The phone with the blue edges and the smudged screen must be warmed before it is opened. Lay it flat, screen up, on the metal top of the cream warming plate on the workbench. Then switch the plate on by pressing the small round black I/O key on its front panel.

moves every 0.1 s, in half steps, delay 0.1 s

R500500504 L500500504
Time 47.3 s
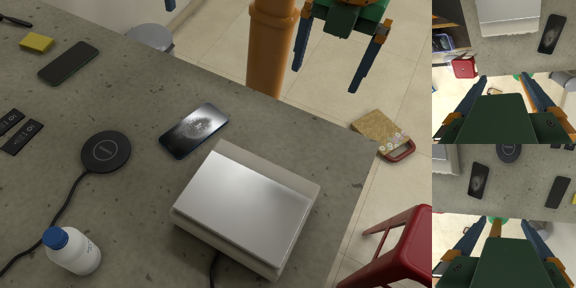C557 R472586383499600501414499551080e449538427 L543592341500600501414500551080e583530373

L502504504498500501500
L506510504495502503500
R499500503 L511520504489504505500
L518532505485506510500
L525542506479508512500
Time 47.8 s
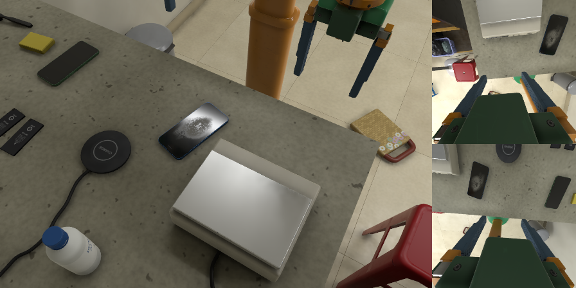C557 R472586383500600501414499551080e449538427 L545595341497600495415500553080e587532374

L529550508475510517500
L527550509474512519500
L521548512474512519500
L512546510472512520500
L505546506473512522500
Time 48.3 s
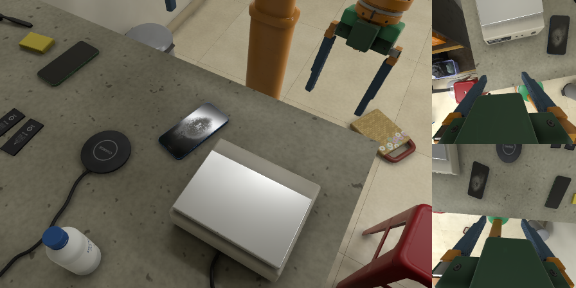C557 R472586383500600501414499551080e449538427 L551609343475592470422499563080e609561388

L492546502475510521500e516598568
L476548501475510521500
L449546500477510518500
L422546505481508516500e484530495
L406538513486506513500e466542476
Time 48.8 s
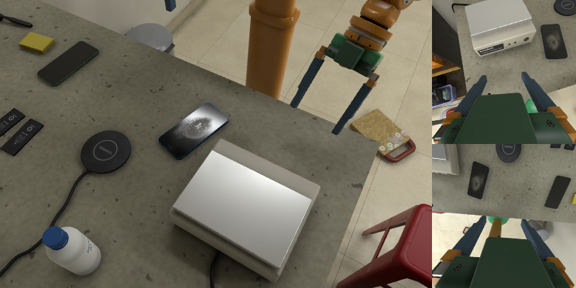C557 R472586383499600501414499551080e449538427 L544620342457579455428500569080e610577399

L396530520491504509500e445566474
L394520530495504507500
L393510537496504506500
L398504541495504504500
L399500545
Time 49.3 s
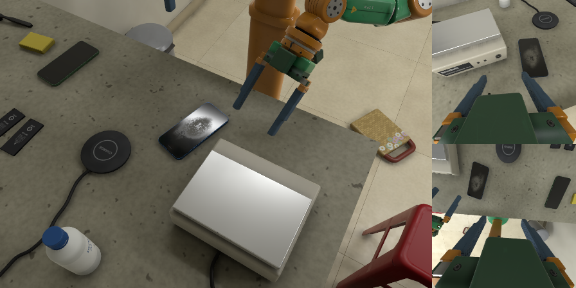C557 R472586383499600501414499551080e449538427 L516626348450571451430500571080e595595395

L413498540499502503500
L428500531
L452504519
L468504511500502500500
L481504507
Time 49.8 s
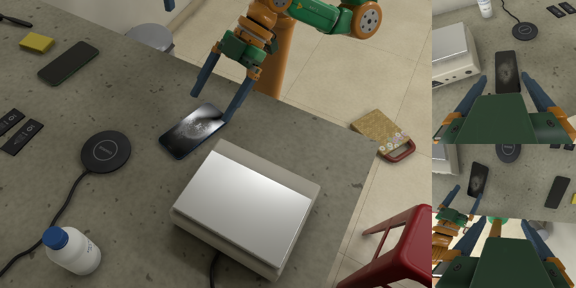C557 R471586383499600501414499551080e449538427 L495626356448570450431500572080e572605395

L489502505
L495502504
L497500504
hold
hold
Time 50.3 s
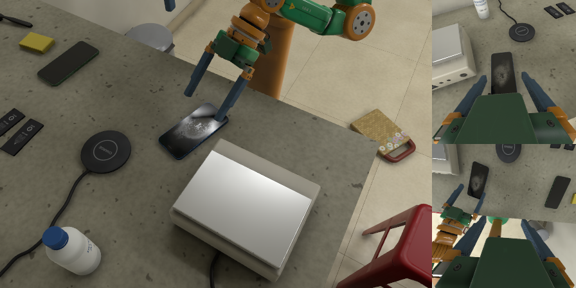C557 R472586383500600501414499551080e449538427 L493626356448570450431500572080e570605395

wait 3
L502500504
hold
hold
L501500502
L502506499
L502512499
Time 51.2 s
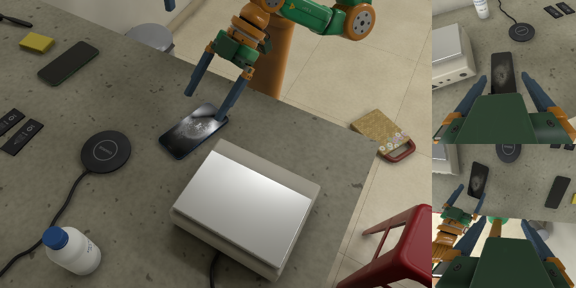C557 R472586383500600501414499551080e449538427 L494627356448570450431500572080e570605395

L503524496
L502532495
L503530496
L503526501
L501520502
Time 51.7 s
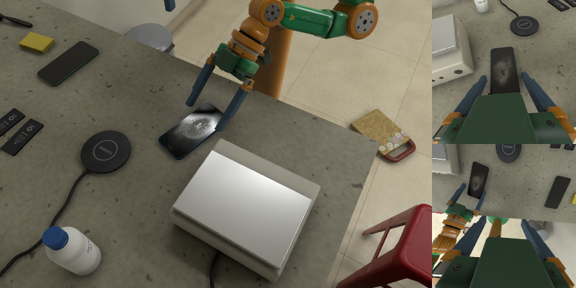C557 R472586383500600501414499551080e449538427 L494634355448570450431500572080e573606397

L501514502501500502500
hold
L501502502
hold
L501500502500500500460
L501500502500500500460
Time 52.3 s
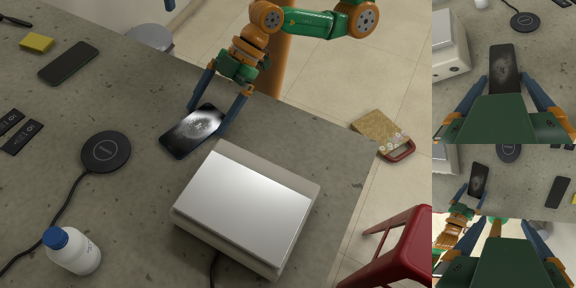C557 R472586383500600501414499551080e449538427 L494636355448569451431499572080e573606398

L501498502500500500460
L501498502498500501490
L501498502498500501490
L501500502500500500490
hold
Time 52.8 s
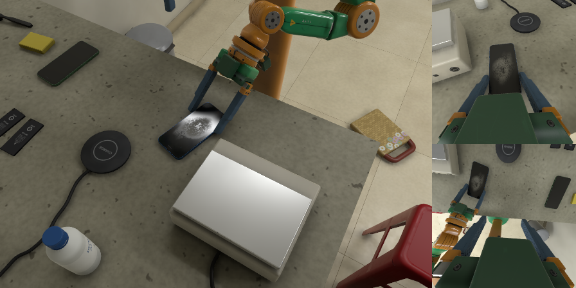C557 R472586383500600501414499551080e449538427 L494636355448569450431500572070e573606398

hold
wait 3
L501488502
L501476502
L501456502
L501434502
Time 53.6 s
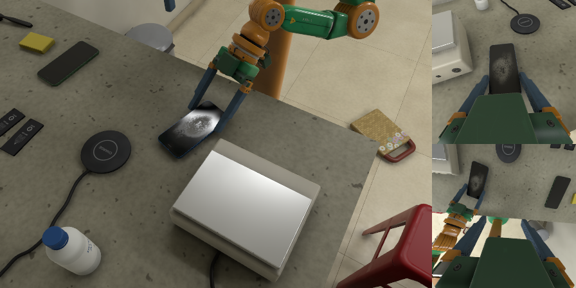C557 R472586383500600501414499551080e449538427 L494633355448570451431499572070e572606396

L500416500498498501500
L500408496498494501500
L505414482498484501500
L510430466498474501500
L513458458498468501500
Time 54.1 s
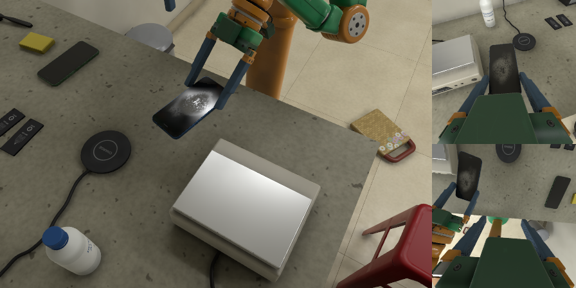C557 R472586383499600501414499551080e449538427 L495614353451570448427500568070e564603389

L514484455498464501500
L516498455498464501500
L516500455498464501500
L516500455498464501500
L517500454498462501500
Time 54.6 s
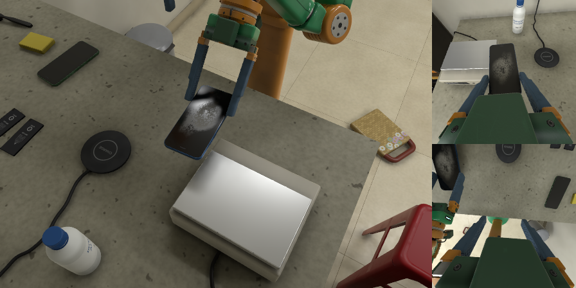C557 R472586383499600501414499551080e449538427 L498609340470570435409500542070e554600386

L516500455496464502500
L515500453498464501500
L516500455498464501500
L516500456498464501500
L516500456498464501500
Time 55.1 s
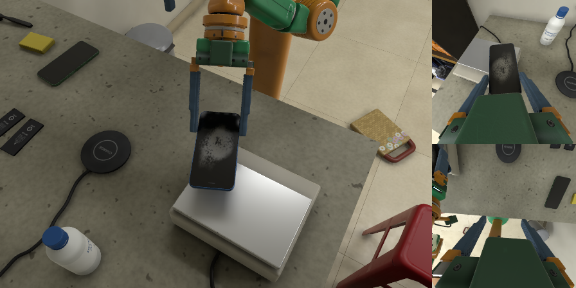C557 R471586383499600501414499551080e449538427 L502610327494570429400500508070e546595384

L517498454498464501500
L516498455496464502500
L516500459496466502500
L515500466498470501500
L511498472498478501500
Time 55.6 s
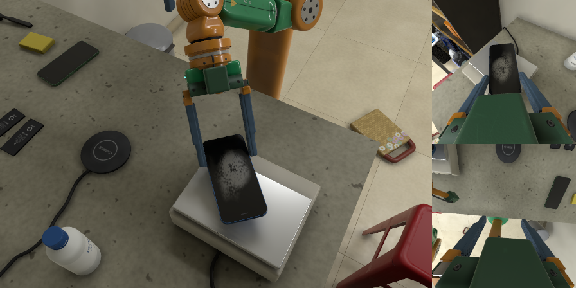C557 R471586383499600501414499551080e449538427 L507611314518570431403500474070e537586381

L509498482498486501500
L506498490498492501500
L505498496497494499500
hold
L503498501
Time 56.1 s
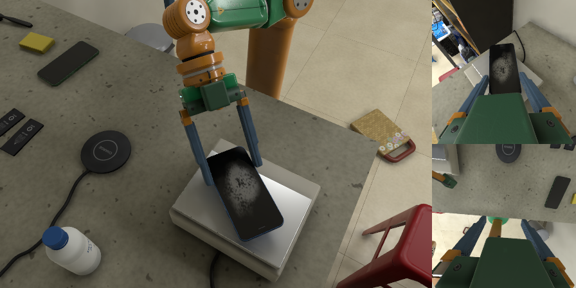C557 R472586383499600501414499551080e449538427 L508611309528570434408500461070e532578379

hold
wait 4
L503498505
hold
hold
L504506503
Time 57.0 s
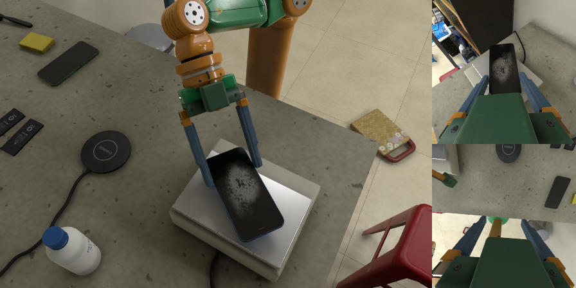C557 R471586383500600501414499551080e449538427 L508611309528569434408500461070e532579379

L504516503500500500500
L504526500502500499500
L504534500
L503528501
L502516504
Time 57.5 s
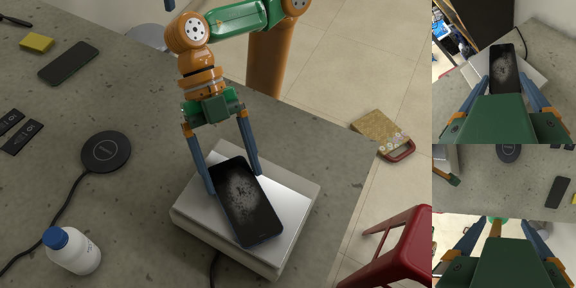C557 R471586383500600501414499551080e449538427 L509617308528570435408501461070e532579379

L502506504
L503502505500500500510
hold
L504498503
hold
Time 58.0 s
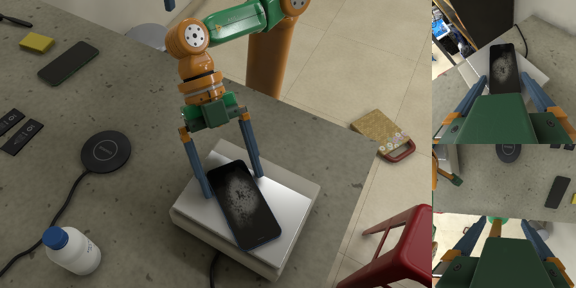C557 R471586383500600501414499551080e449538427 L508619308528570435408501461080e531579380

hold
hold
L504490507
L501480511
L500468518500504500500
L502464526501512502500
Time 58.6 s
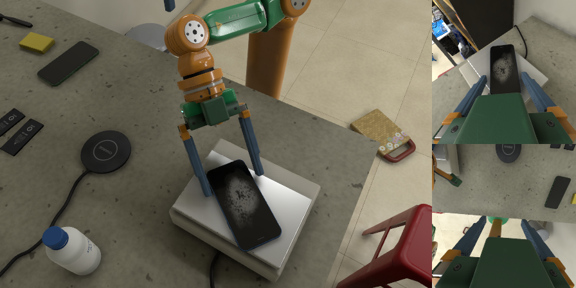C557 R471586383500600501414499551080e449538427 L508616309528570435408501461080e532580380

L505478533503522501500
L510494538502528499460e548548503
L511502541502532499460
L511504541503534501460
L511504541504534500460
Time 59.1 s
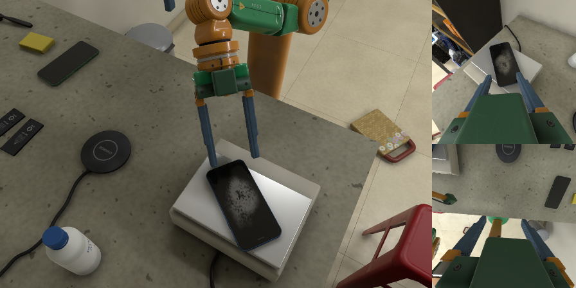C557 R472586383500600501414499551080e449538427 L509612317513571431402500481046e542591381

L510504542504534498468
L508504543504536498500
L508504543502536499500
L510504542502534499500
L509506540504534500500
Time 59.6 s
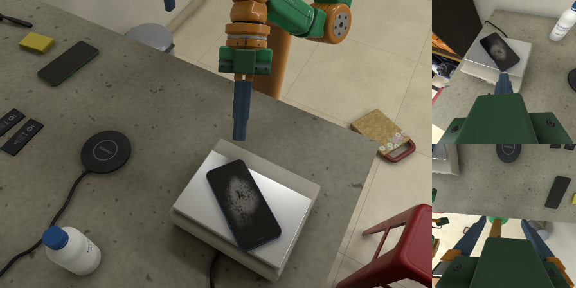C557 R472586383500600501414499551080e449538427 L511613328490572431401500514000e556599385

L509512540504534500500
L508520539504534498500
L506526535504528498500
L505528529502520499500
L504522518502514499500
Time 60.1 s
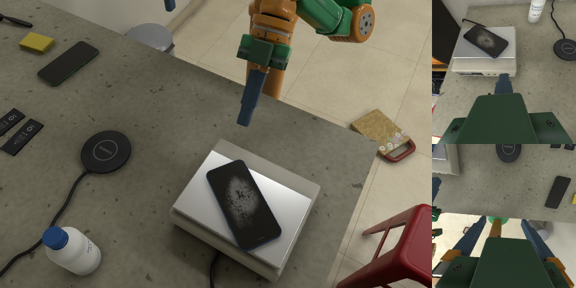C557 R472586383500600501414499551080e449538427 L513617339470574440411500545000e571603391

L502514513502510499500
L502508508
L501506506500502500500
L500502504500502500500
hold
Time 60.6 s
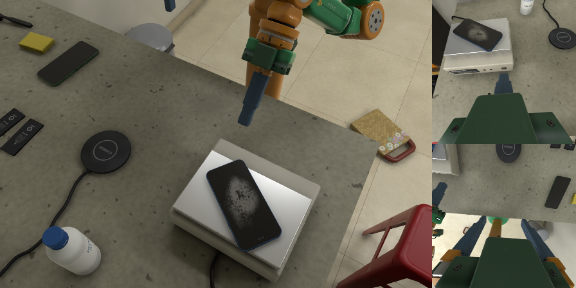C557 R472586383500600501414499551080e449538427 L514621341466574442414500551000e574603392

L501500502
L501500502
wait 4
L498500501
hold
hold
hold
L498508501
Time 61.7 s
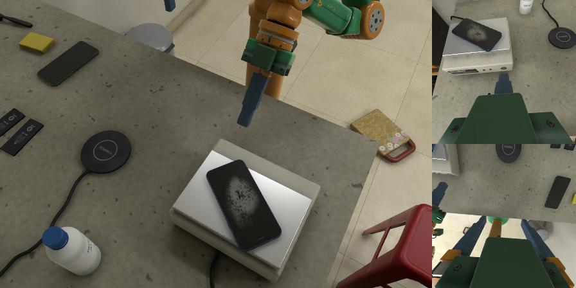C557 R472586383499600501414499551080e449538427 L513621341466574442414500551000e573603392

L497520499
L497534495
L493544490
L490538485
L489526481
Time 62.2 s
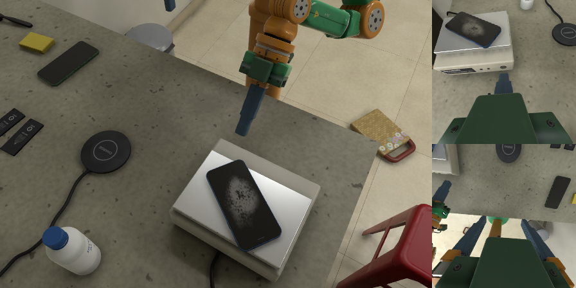C557 R472586383499600501414499551080e449538427 L512629338466574442414500551000e574604394

L487514482
L488504484
L491498487
L493498490
L494498492
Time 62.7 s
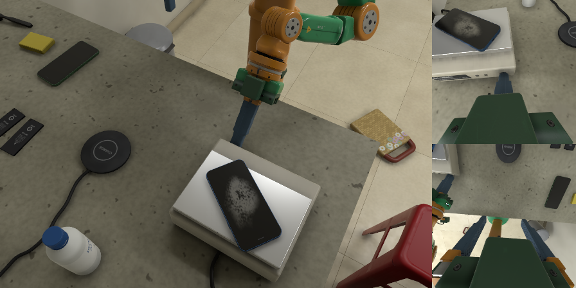C557 R472586383499600501414499551080e449538427 L509632334466575443414500551000e571604392

hold
hold
hold
hold
L505496506
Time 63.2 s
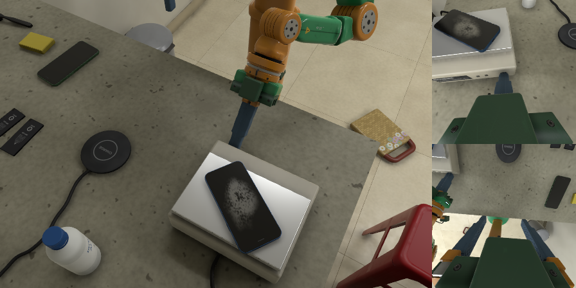C557 R472586383499600501414499551080e449538427 L509632333466575443414500551000e570604392

L512492516
L520480532500500500500
L526462545504500498540
L525436541506500495540
L519418533508500494540
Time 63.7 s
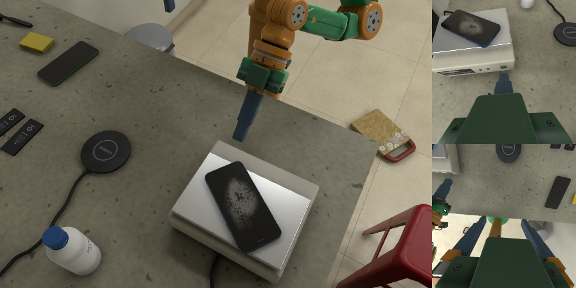C557 R472586383500600501414499551080e449538427 L512627339466575443414499551008e574604393

L512420525510500493540
L510432520508500494532e472466447
L506448513505500497500e497456444
L506468508504500498500e515456453
L507486505e514472473
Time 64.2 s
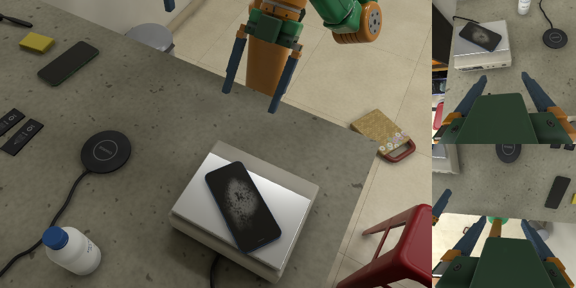C557 R471586383500600501414499551080e449538427 L515608345469580448414500551080e569597381

hold
hold
hold
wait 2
L502498504
hold
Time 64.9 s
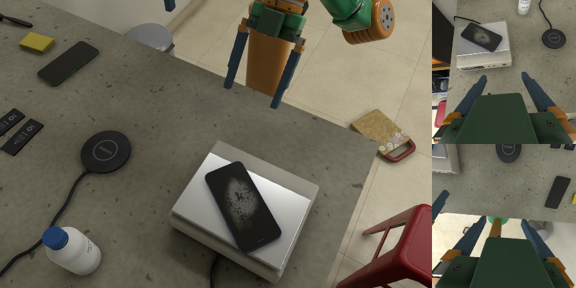C557 R472586383500600501414499551080e449538427 L516607345470581449414500551080e571593378

hold
hold
hold
hold
hold
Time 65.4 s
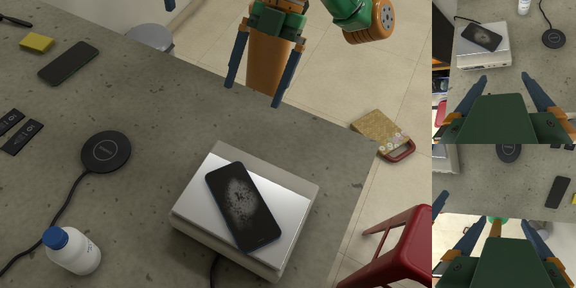C557 R472586383499600501414499551080e449538427 L516607345470581449414500551080e571593378

hold
hold
hold
hold
hold
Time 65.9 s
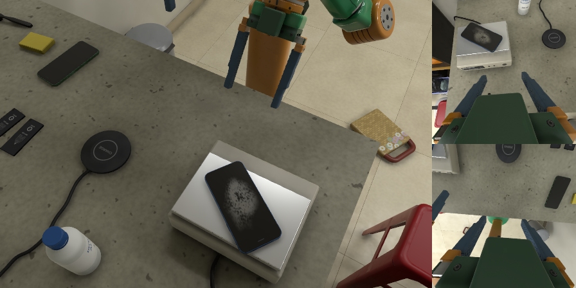C557 R472586383499600501414499551080e449538427 L516607345470581449414500551080e571593378

done
